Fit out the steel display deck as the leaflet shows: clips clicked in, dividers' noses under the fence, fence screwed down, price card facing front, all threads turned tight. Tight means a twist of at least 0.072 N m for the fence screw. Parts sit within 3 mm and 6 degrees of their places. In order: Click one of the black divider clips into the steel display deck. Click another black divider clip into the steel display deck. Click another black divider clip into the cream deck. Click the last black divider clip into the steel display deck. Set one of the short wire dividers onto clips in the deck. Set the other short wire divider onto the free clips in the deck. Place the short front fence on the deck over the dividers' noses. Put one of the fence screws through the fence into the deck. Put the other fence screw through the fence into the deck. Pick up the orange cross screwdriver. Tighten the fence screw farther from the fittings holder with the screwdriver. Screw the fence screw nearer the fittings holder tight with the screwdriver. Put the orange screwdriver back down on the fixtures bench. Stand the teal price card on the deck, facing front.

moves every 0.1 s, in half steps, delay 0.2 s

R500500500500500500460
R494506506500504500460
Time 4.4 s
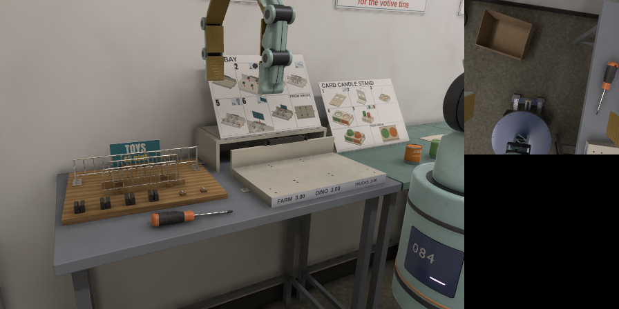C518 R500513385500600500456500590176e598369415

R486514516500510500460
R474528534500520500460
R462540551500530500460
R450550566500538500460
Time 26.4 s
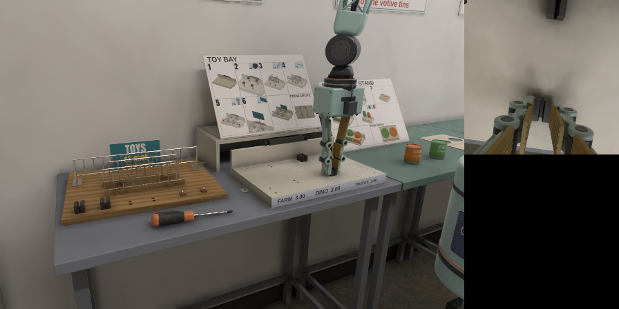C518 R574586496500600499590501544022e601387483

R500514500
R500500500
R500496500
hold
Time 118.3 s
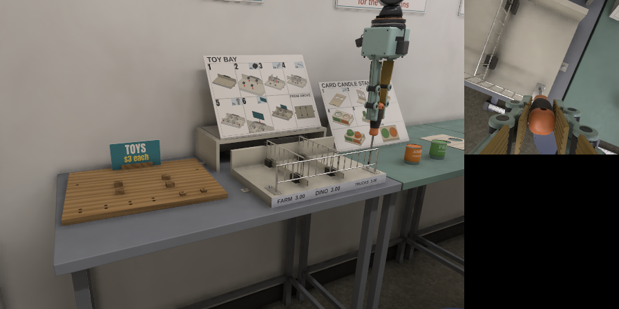C518 R607546508500600500565500576031e677370481

R496500501502418499500
R494500499502416499500
R497500499500416500500
R498500501498416501500
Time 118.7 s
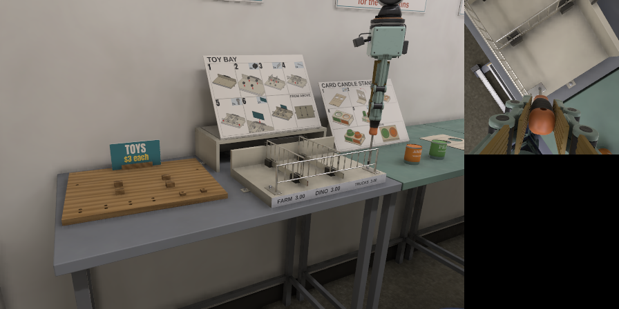C518 R607546508500600500518500598031e676370481

R502500499499418503500
R496500498500418500500
R498498494503418501500
R497500499500416500500
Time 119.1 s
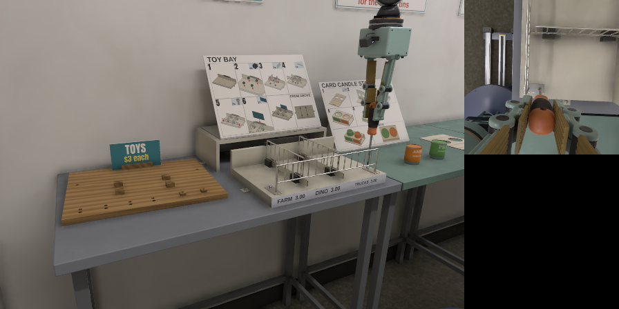C518 R606546508500600499458500591031e676370481

R501500497500416500500
R498500497500416500500
R499500496500418500500
R499498498500436500500
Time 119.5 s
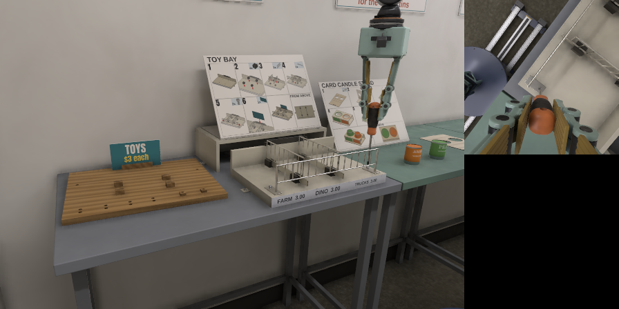C518 R606546508500600500410500544031e676370481

R501498502498468501500
hold
R501500502500498500500
hold
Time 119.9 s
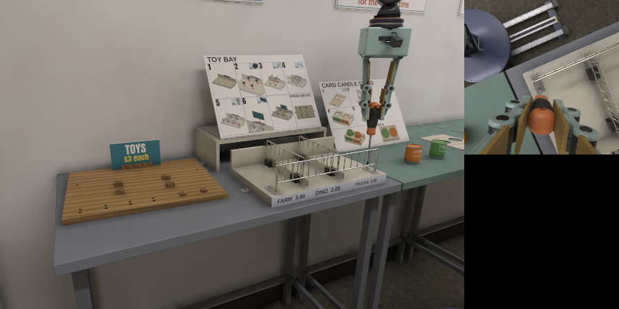C518 R606546507500600500400500508031e676370481

hold
R502508499
R502514499500506500500
R500512500500534500500
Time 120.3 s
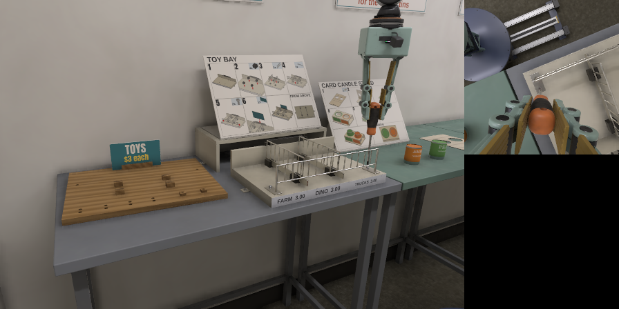C518 R606546507500600500400500508031e675370481

R501504502500564500500
R501504502500580500500
R501504502500584500500
R501504504499584498500
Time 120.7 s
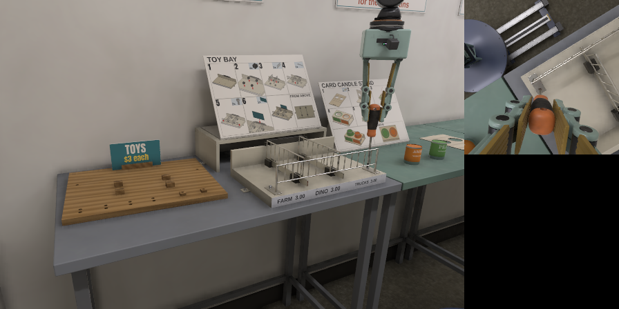C518 R606547507499600500407500537031e675370481

R501504504499584498500
R501504504499584498500
R502504499502586499500
R502504499502584499500
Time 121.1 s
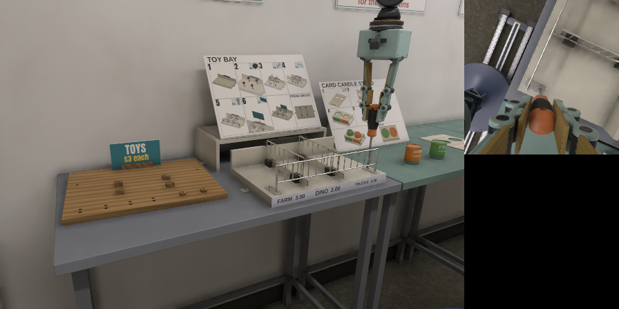C518 R606547508500600499445501583031e675370482

R504504499500584500500
R504504499500584500500
R504504499500584500500
R503504501499584498500
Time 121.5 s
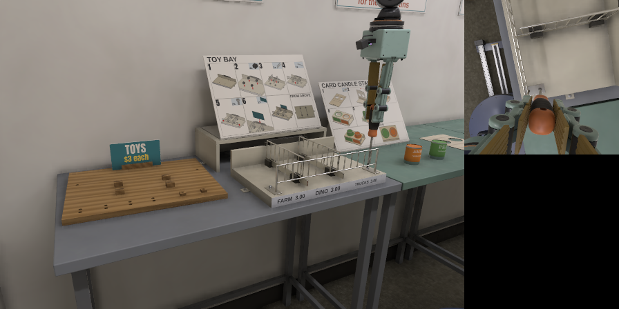C518 R607547508499600500503500600031e675370481

R503504501499584498500
R502504499499584498500
R502504499499586498500
R502504499499584498500
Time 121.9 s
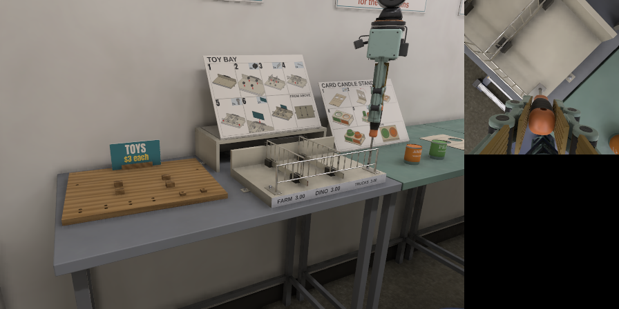C518 R607547508499600500559500581031e676370481

R503504498500584500500
R503504498500584500500
R501504497499586498500
R501504497499586498500
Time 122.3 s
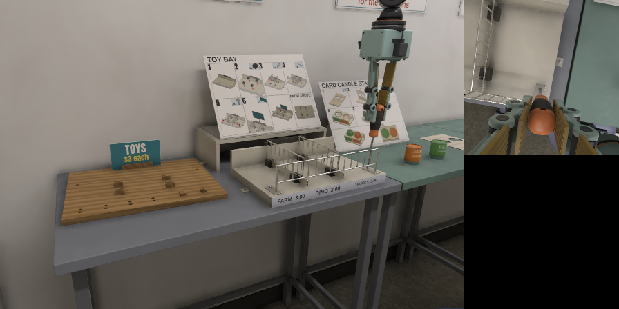C518 R608547508499600500592500540031e676370481

R502504496500584500500
R502504496500582500500
R499504498497584499500
R498504497499586498500
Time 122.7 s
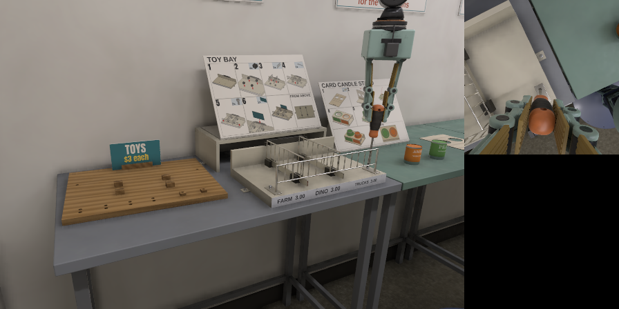C518 R608547507499600501596501473031e677370481

R498504497499584498500
R501504497498584501500
R497504499497584499500
R499504498498584501500
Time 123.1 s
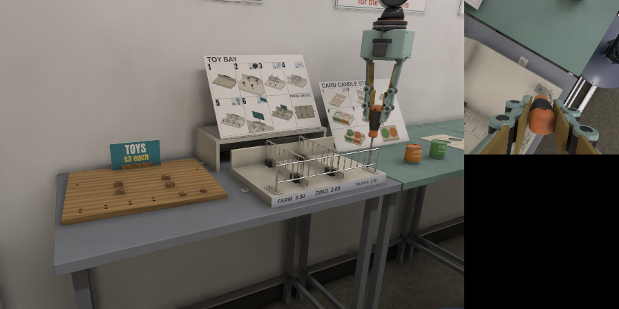C518 R608547506500600501569501427031e676370480

R494504499499584498500
R496504498500584500500
R497504499498566501500
R498504501498534501500
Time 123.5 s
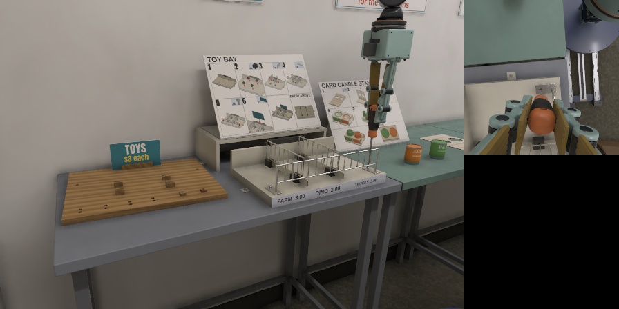C518 R607547506500600500515500401031e675370481

hold
hold
hold
R500496500
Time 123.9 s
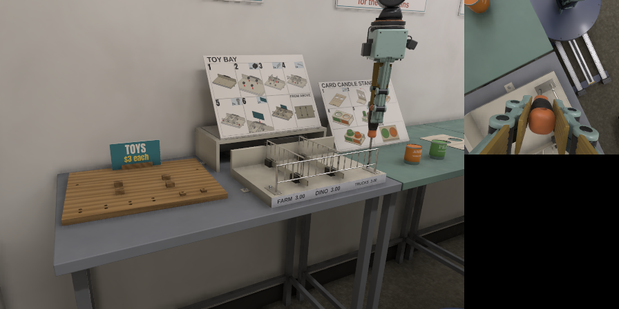C518 R607548506501600500485500401031e675370481

R501490502498494501500
R501490502498466501500
R503496501501436502500
R503500501501420502500
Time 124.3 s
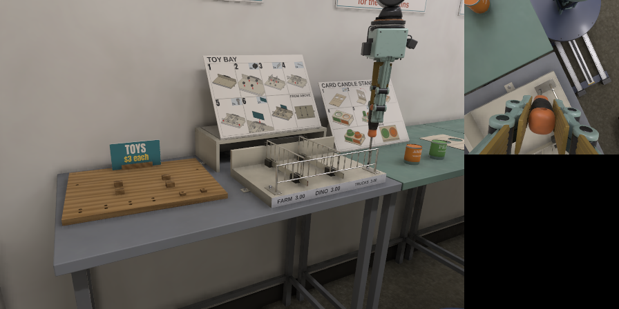C518 R607546506500600500489500401031e676370480

R502498503500418500500
R502498503500418500500
R502500503500418500500
R500500500502418499500
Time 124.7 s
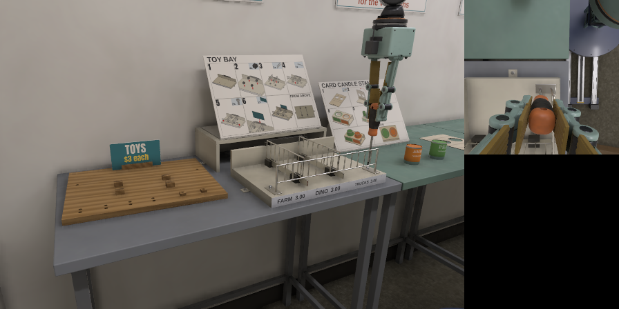C518 R608546507500600500538500407031e677370480

R501500504500416500500
R501500504500416500500
R501500504500416500500
R499500503500418500500
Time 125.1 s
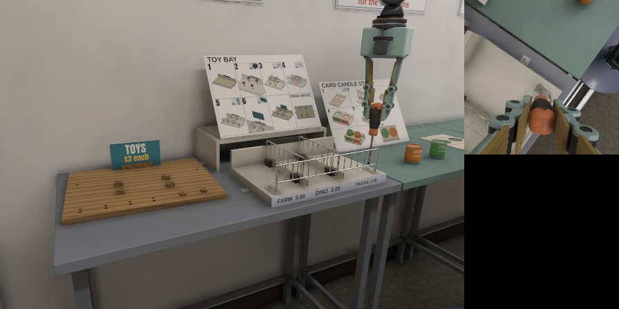C518 R608546507500600500588500452031e677370481

R497500502502418499500
R498498504500416500500
R498498501500416500500
R498500501500416500500
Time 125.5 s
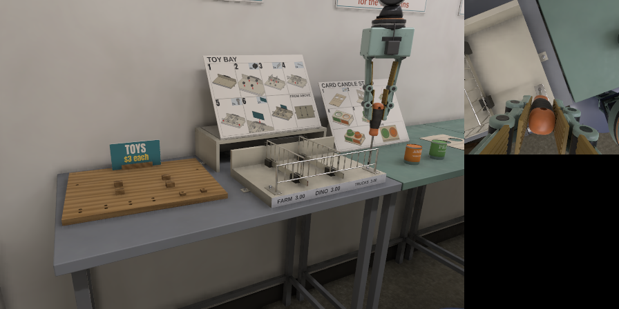C518 R608546508500600500600500503031e677370481

R496500501500416500500
R497500502500418500500
R498500501500418500500
R499500498501416502500
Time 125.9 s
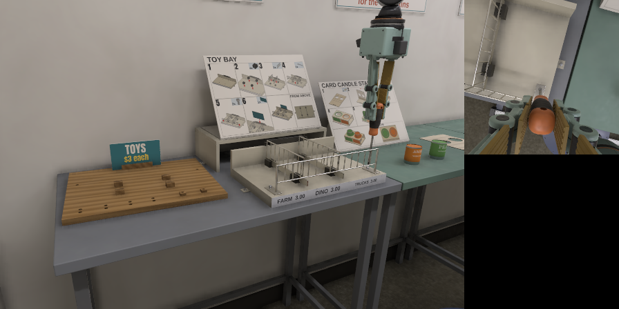C518 R607546508500600500580500560031e676370481

R499500498501416502500
R497500499500418500500
R497500499500418500500
R496500501499416498500
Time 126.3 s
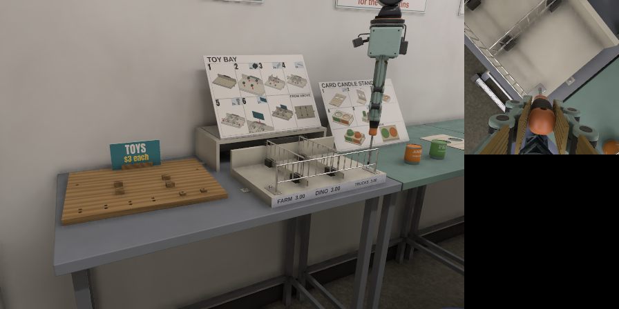C518 R607546508500600500524500597031e676370481

R499498498500416500500
R496500498500416500500
R498500497500418500500
R497500499500418500500
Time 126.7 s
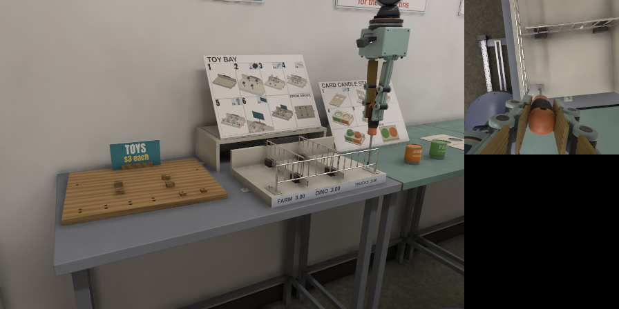C518 R606546508500600500471500596031e675370481

R499500496500416500500
R499498496500416500500
R499500496500416500500
R501500497500418500500
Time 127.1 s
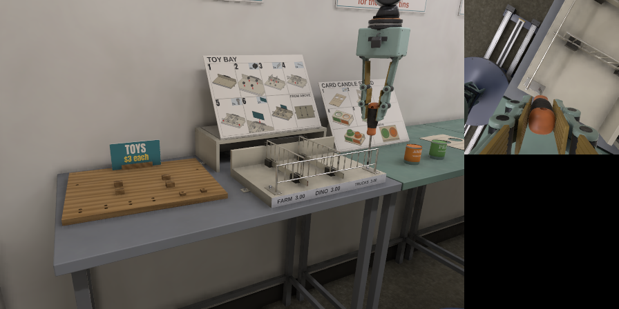C518 R606546507500600500417500556031e675370481

R503500501498436501500
R503498501498468501500
hold
R498500497502498499500
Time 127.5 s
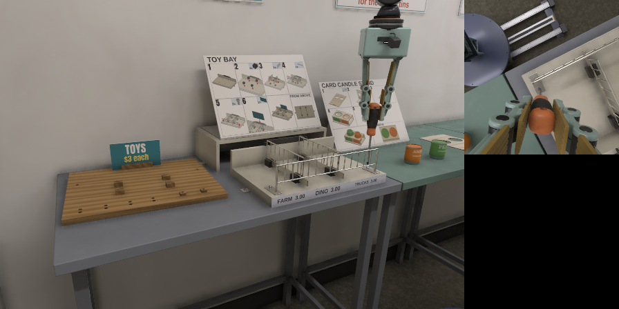C518 R606546507500600500400500508031e676370481

R499500498
hold
hold
hold
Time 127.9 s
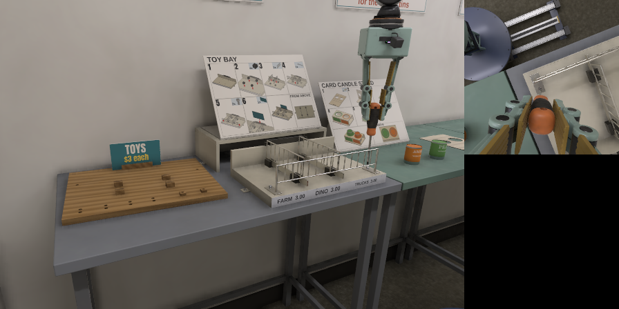C518 R606546507500600500400500506031e675370481

R500508500
R500514500500506500500
R498512501500534500500
R499504503500564500500
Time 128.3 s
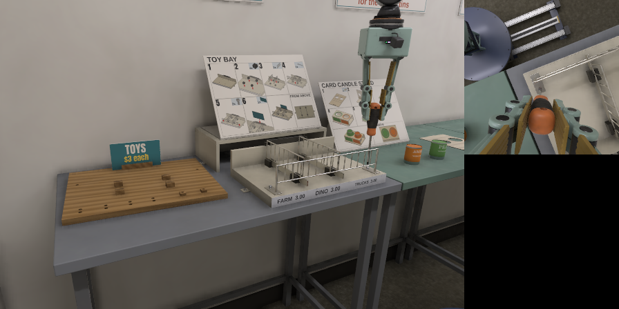C518 R606547507500600500400500507031e674370481

R499504506500580500500
R501504504500584500500
R504504502501586502500
R503504501503586501500
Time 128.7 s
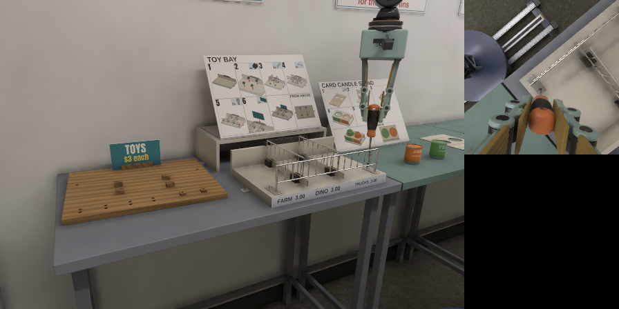C518 R606548507500600499410500543031e674370481

R501504502502584499500
R501504504499584498500
R504504502500584500500
R507504500501584502500
